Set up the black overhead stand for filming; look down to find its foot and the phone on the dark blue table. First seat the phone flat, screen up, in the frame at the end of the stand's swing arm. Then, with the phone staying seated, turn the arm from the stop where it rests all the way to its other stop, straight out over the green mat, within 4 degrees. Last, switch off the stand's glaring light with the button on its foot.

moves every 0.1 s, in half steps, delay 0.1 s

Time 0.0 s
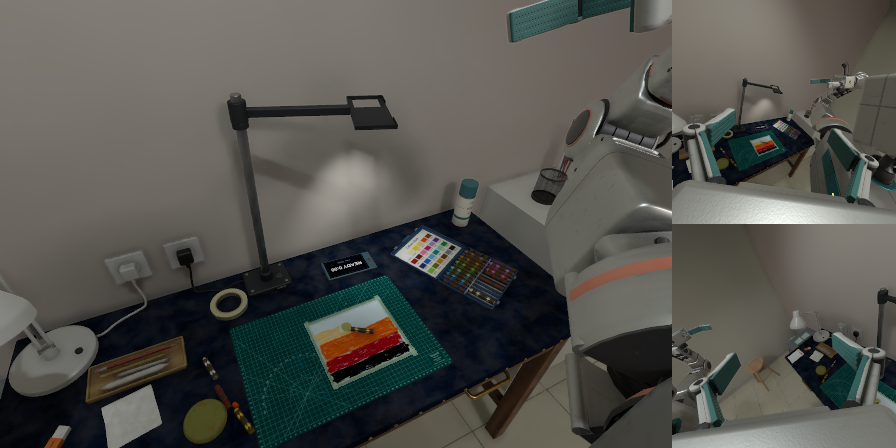C539 R538514320404528495502523597144e604563375 L470514228528517594596490473144e426578136

hold
R500504500 L500504500
R500514500e500514500 L500514500e503506480
R498528501e502528499 L498528501e506518468
R498544501e500544500 L498546501e507530461
R496560502e489556505 L496560502e506546463
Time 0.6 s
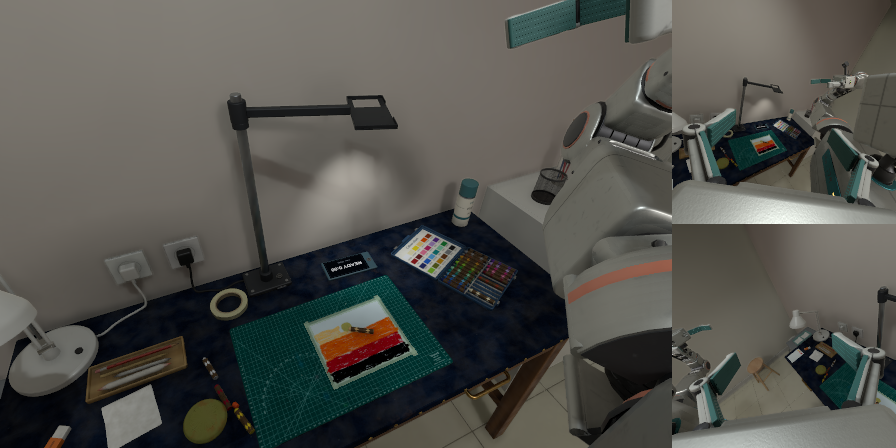C539 R538517320404528495502523597144e604566375 L470517228528517594596490473144e427580133

R496564502499500498500e485558506 L496564502499500498500e504552469
R495558503e489554505 L495560503e502550477
R496550502e495546503 L496552500e498544483
R498552501e495546503 L497550499e495544487
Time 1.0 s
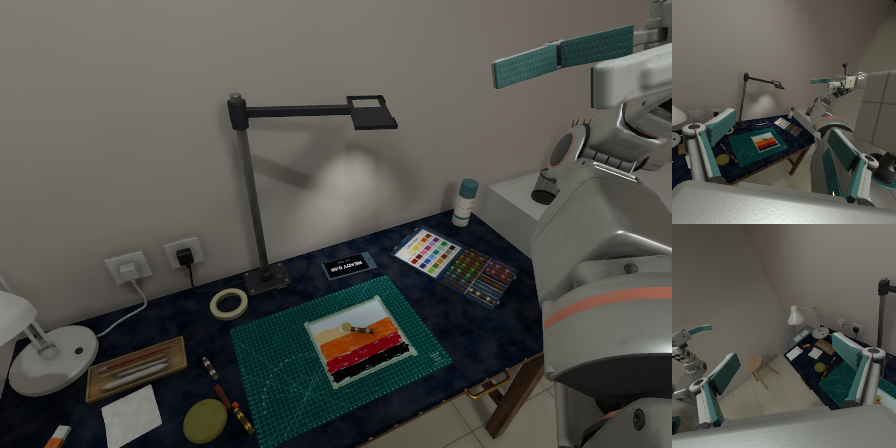C539 R538527321404529495502524597144e601575376 L469527228528517594596489473144e428588128

R498550501e496548502 L498552501e493544490
R495554503499500498500e496550502 L496554502e491546491
R495554503e496550502 L495554503499500498500e489548492
R496552502e496548502 L496552502e487546493
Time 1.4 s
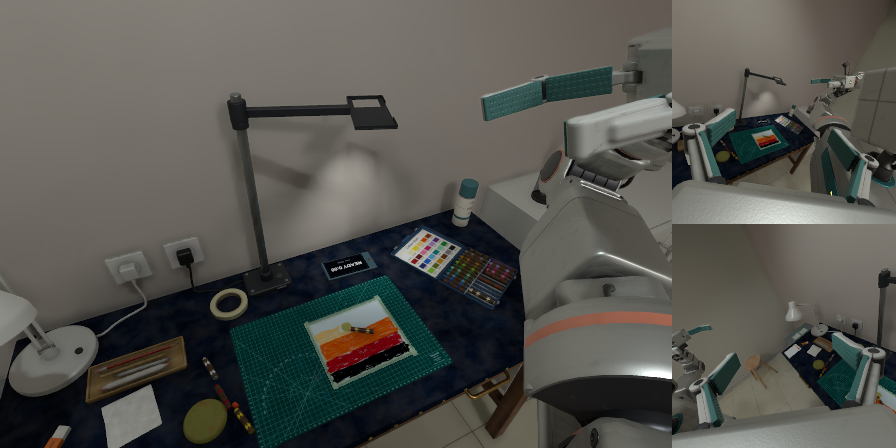C539 R537535321404529495502524597144e600584376 L469535228528518594596489473144e426595126

R498550501e496546502 L498550501e486544494
R498548501e496546502 L498548501e485542497
R500548500e495544503 L500548500e484542495
R500546500e495542503 L500546500e482540496
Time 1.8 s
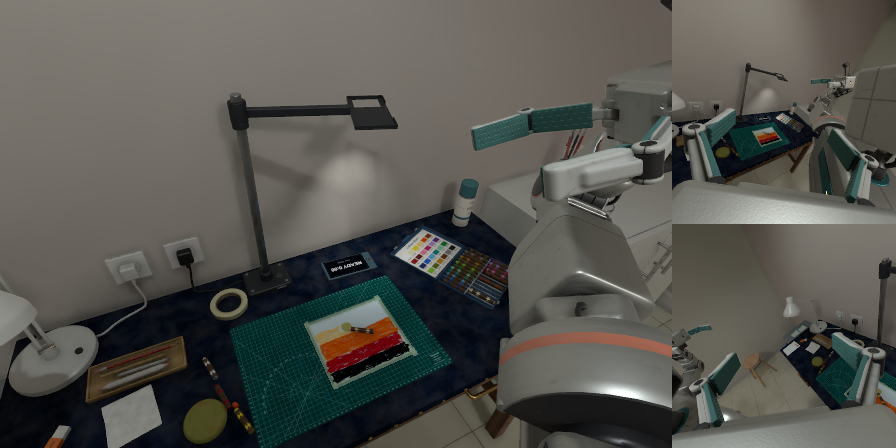C539 R537544321404529495502524597144e600591377 L468544228528518594596488473144e424602126

R504546498e494542501 L504546498e481536494
R505540497e499540498 L505538497501502502500e479530498
R507528496501500502500e506534495 L507526496e480518497
R509514495 L509512495502500504500e488506495
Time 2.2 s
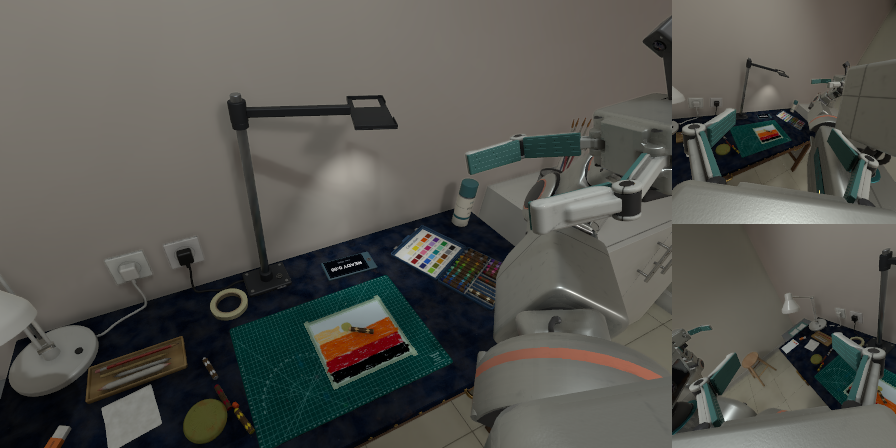C539 R537551321404529495502524597144e599598377 L469551228528518594596489473144e421607125

Le495500496
hold
hold
hold
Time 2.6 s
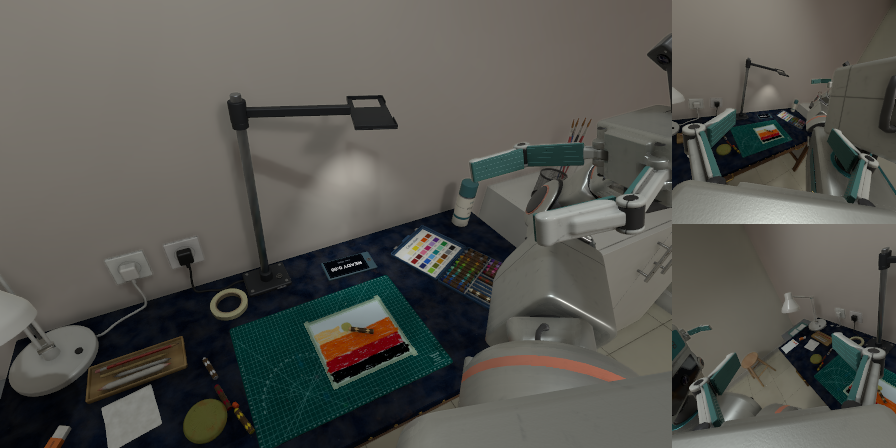C539 R539552320404528496502523597144e600599376 L470551227528518594596490473144e421607124

hold
R496504506502496499500 L500500500
R491510514502494495500
R479520529503488489500
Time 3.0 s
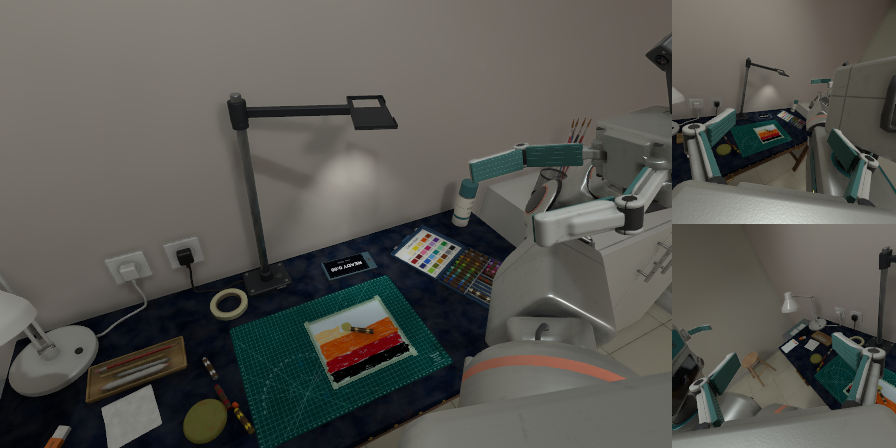C539 R538552320404529495501523597144e599600377 L470551227528517594596490473144e421607124

R467532541503482485500
R454548559505476479500
R441566573508472476494
R433582579511470477500
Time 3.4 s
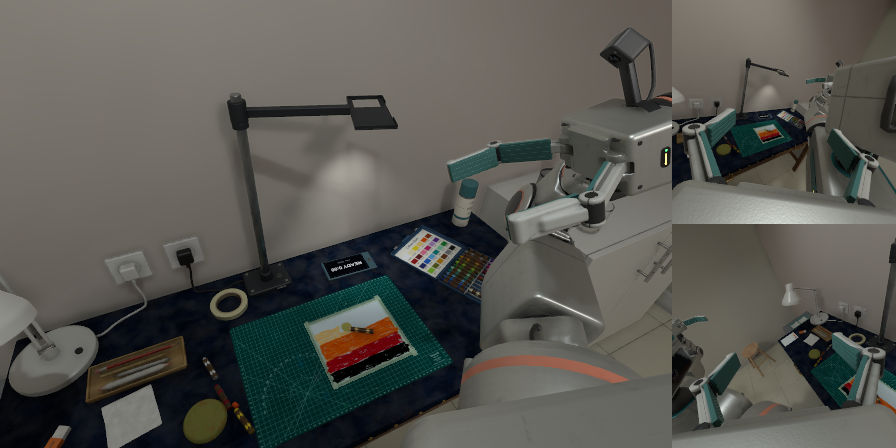C539 R533557328408537485493521598144e587607382 L470551228528518594596490473144e421607124

R430592579511472478490
R433600575511474483500
R438606572512478485494
R444612571512482489500
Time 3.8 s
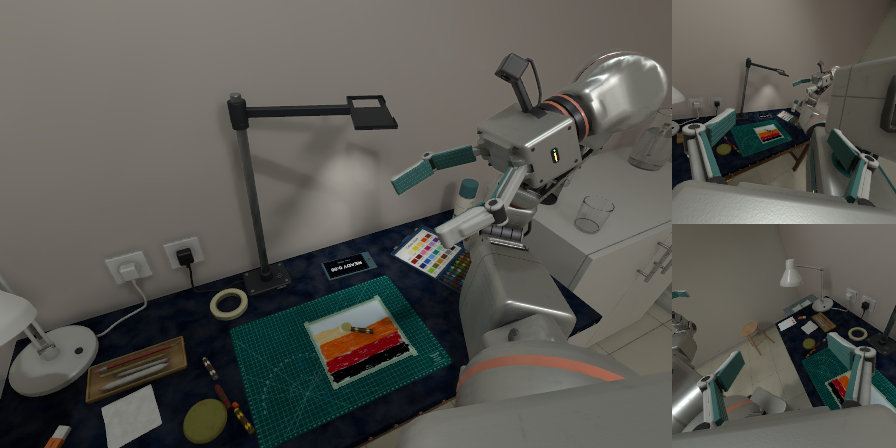C539 R522572340416548473479517596130e574623383 L470551228528518594596490473144e421607124

R453614571513484491495
R463618573512486494500e517606462
R470620574512488494495e532598457
R478620576512490494500e554588452
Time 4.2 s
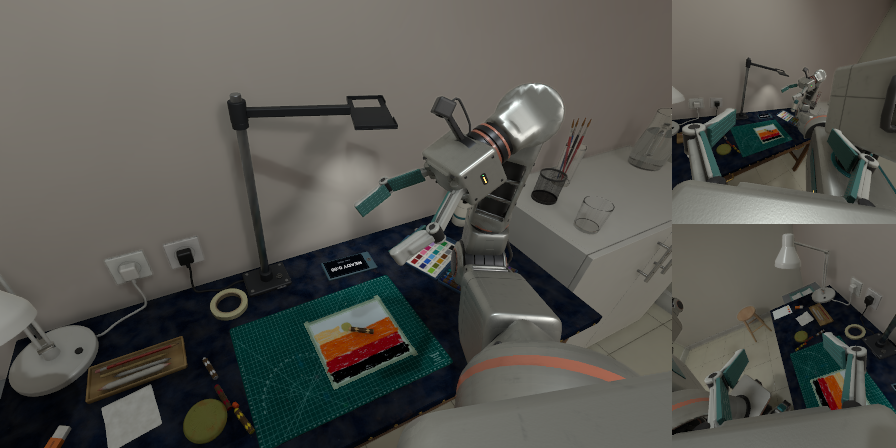C539 R514590352422553468469512594119e575641378 L470551228528518594596490473144e421607124

R486620579512492494495e570572448
R497618582512494494500
R504614586511494495496
R507612588511496495500
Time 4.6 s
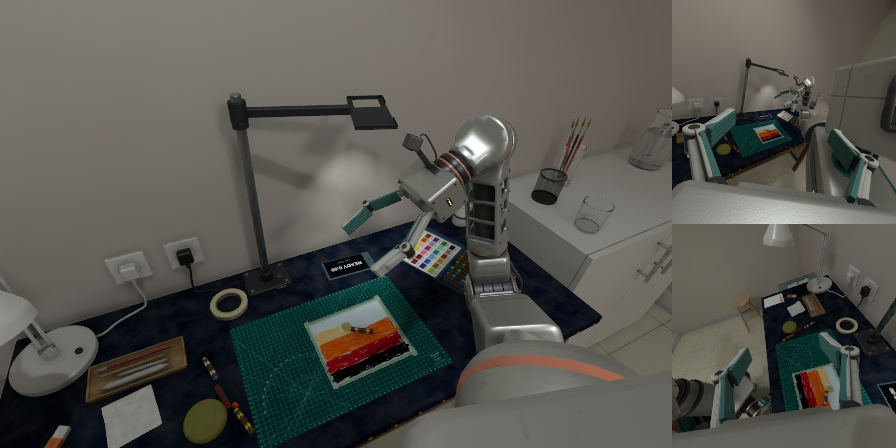C539 R512610365425557467464507593109e586653369 L470551228528518594596490473144e421607124

R509610592509496495500
R513606595507496496500
R517604599505496497496e541510475
R518600601e531504482
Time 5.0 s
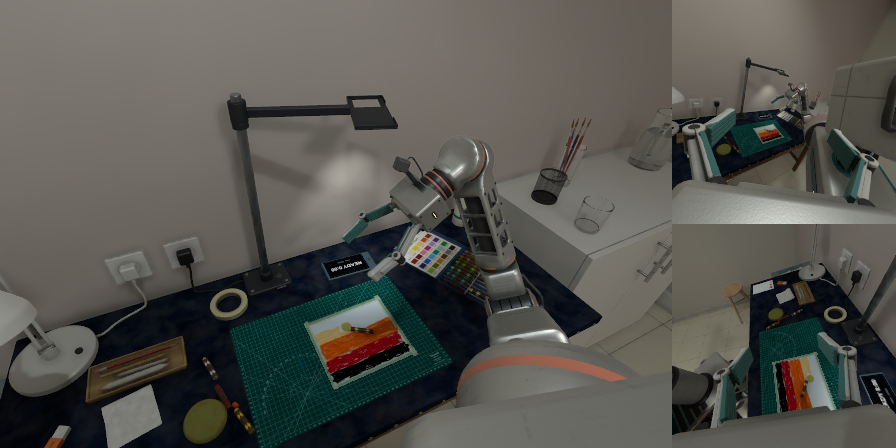C539 R513627380427560467462504592105e595656363 L470552228528518594596490473144e421607124

R519598603504498498500e524498490
R517594604502498499500e519490497
R518594605e512482505
R517592608500500500500e505476513
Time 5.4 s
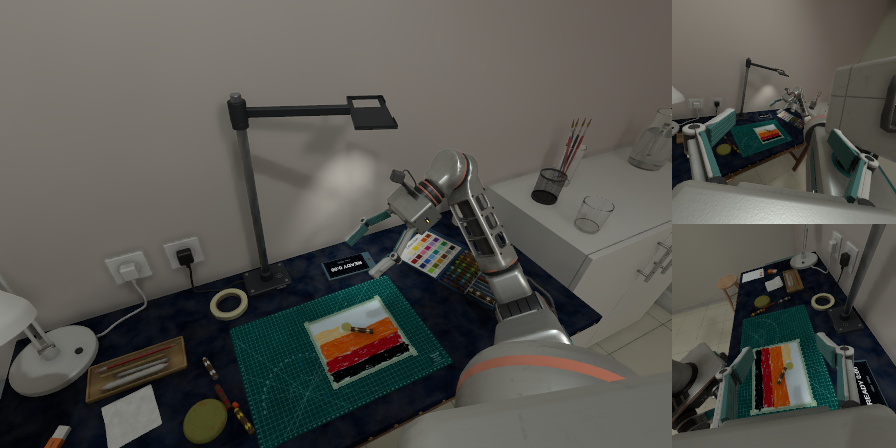C539 R516643397428560466459503591104e598655362 L470552228528517594596490473144e421607124

R518588610e497472520
R519586612501502502500e489470526
R518582614501504502500e479464533
R518580614502506504500
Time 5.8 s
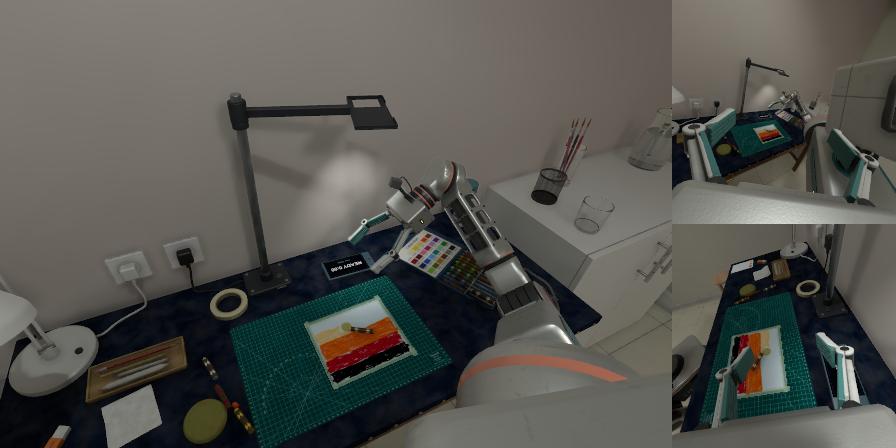C539 R519658414427559465459504591104e597650366 L470552228528517594596490473144e421607124

R515576613504508503500
R515568605505510502500
R511558591505510502500
R507542571505510502500
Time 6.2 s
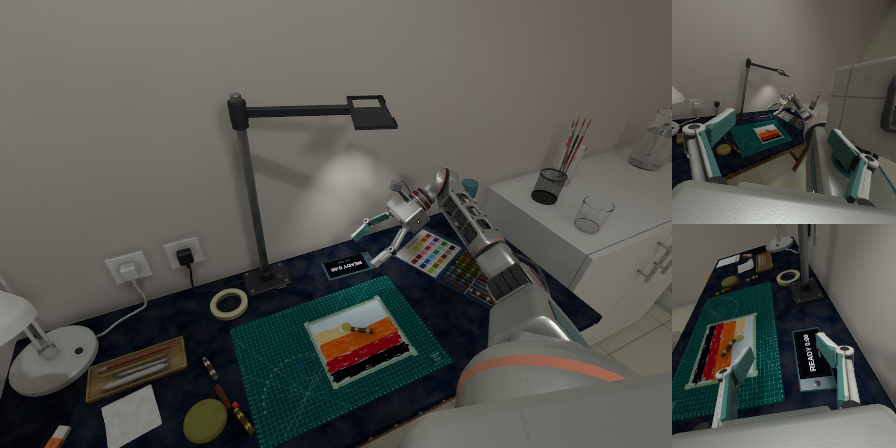C539 R522670432425558468462502592104e591642373 L470552228528517594596490473144e421607124

R505528549504508500500
R501514529
hold
hold
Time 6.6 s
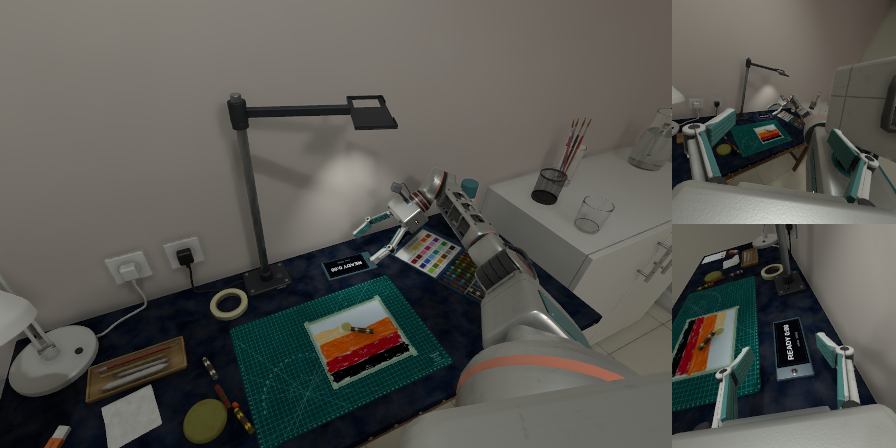C539 R523675440424558471465500594104e587639376 L470552228528518594596490473144e421607124

hold
hold
hold
R498506501
R495516498500500500495
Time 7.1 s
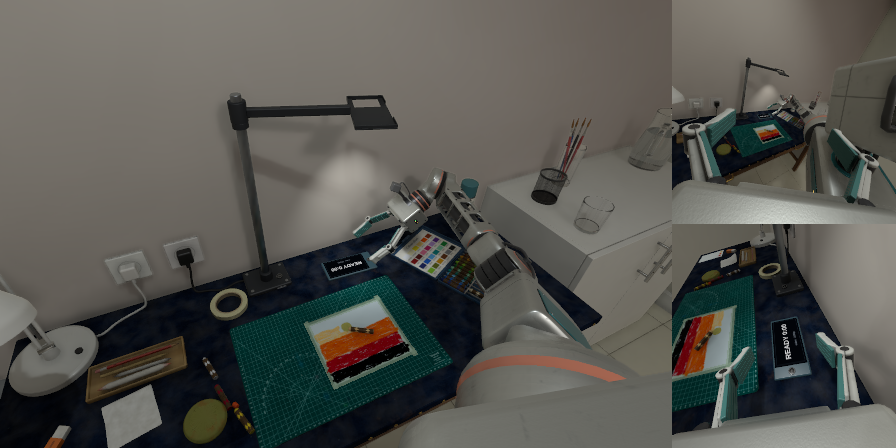C539 R522675440424559472466500594104e587640375 L470552228528518594596490473144e421607124

R487532497
R483546497500500500491
R480554497e477528494
R481554498
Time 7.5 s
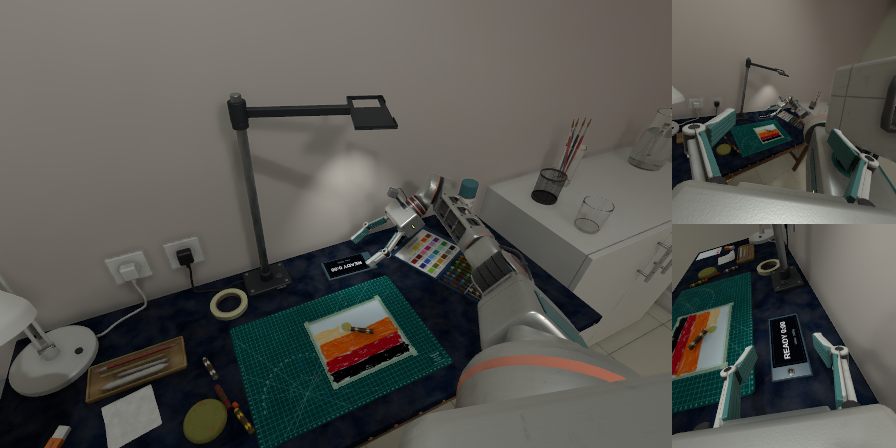C539 R520681440424559472465500594095e585642375 L470552228528518594596490473144e421607124

R486548498
R493534499
R496520497
R499510498500500500497
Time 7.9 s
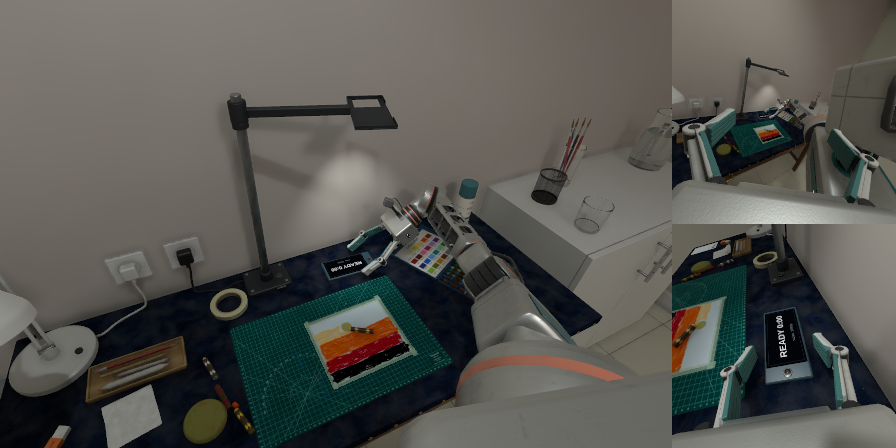C539 R518688439424558472465500594095e582645375 L470552228528518594596490473144e421607124

hold
R500500500500500500460
R500498500500500500461
hold
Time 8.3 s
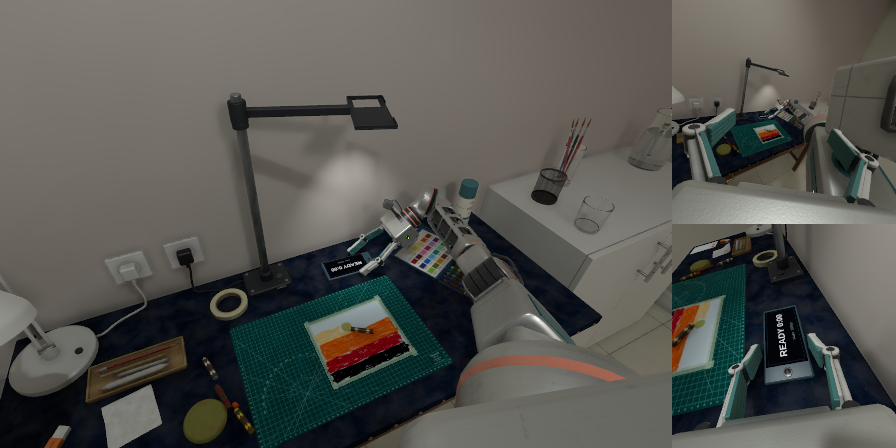C539 R518688439424558472465500594072e582645375 L470552228528518594596490473144e421607124

hold
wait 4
R500490500500502500500
R500478500
R498454492503504501500
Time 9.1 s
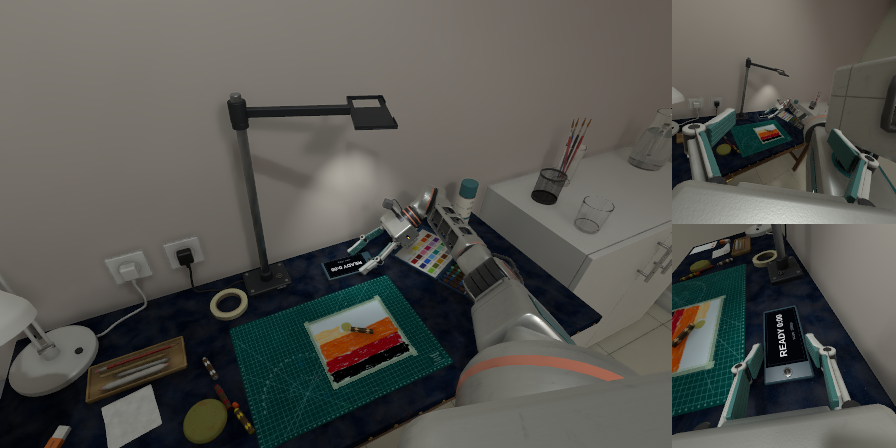C539 R518687439424559472466500594072e583645374 L470552228528518594596490473144e421607124

R493430481505504502500
R488410459507504501500e549530468
R486396438507502501500e548536462
R486392420506502499500e546540458 L500500500
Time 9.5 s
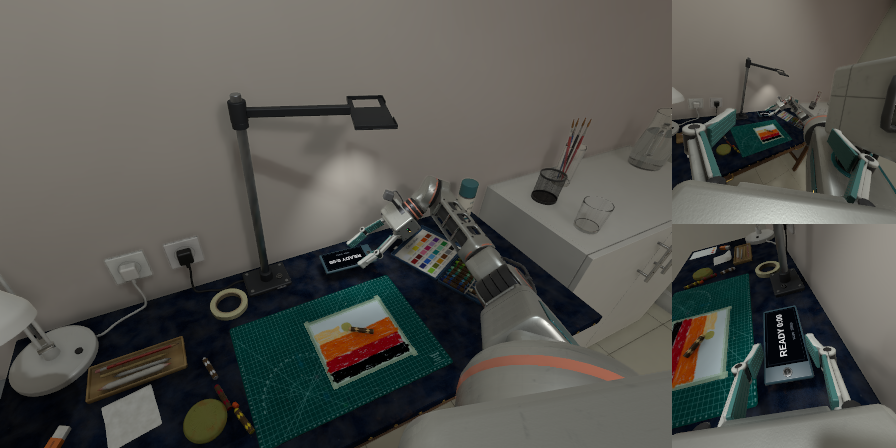C539 R517674434423560477468497595072e590649370 L470552228528518594596490473144e421607124

R487392410507504496500e541536461
R486396402506506495500e532532466
R484400398506506495500e523528470
R480404396504508495500e513522478
